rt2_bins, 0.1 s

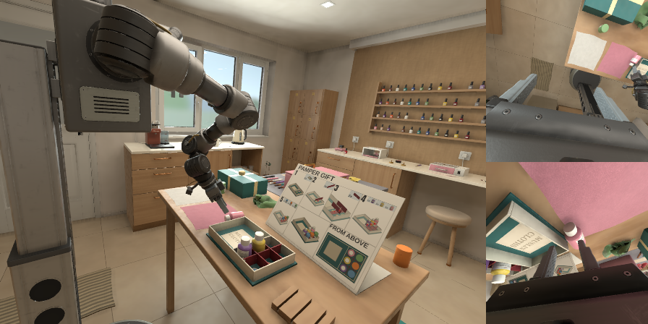R 434 -89 83, 52 -17 -84, 39 92 6, 42. L 429 428 528, 0 0 -100, 0 -100 0, 110. Base. Camera -27 -772 466, 60 77 -22, 79 -60 8

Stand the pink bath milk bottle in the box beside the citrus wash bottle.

0 127 130 126 123 124 137 158 128 128 128 128 128 128 0 128 128 128
